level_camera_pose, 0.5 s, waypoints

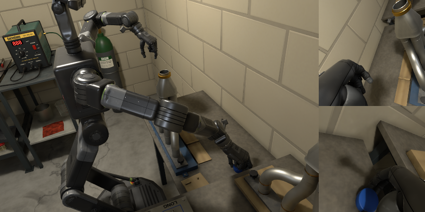R 242 851 762, 0 100 0, 89 0 -46, 38, tips 15 19 124, 24 73 126, 6 71 125, -10 40 63, -21 39 57. L -118 480 1280, -3 100 0, -88 -2 47, 36, tips 15 -12 124, 15 -81 125, 6 -44 74, -10 -40 66, -21 -39 59. Base. Camera 876, -7 53 84, 99 13 0
R560713441500600500589500454038t500500500i500500500m500500500r500500500l500500500 L471620570497600500412498547036t500500500i500500500m500500500r500500500l500500500 B500500500

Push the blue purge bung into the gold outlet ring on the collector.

R560704441499600501589501455023t504537488i498479494m500481493r500500495l500500498
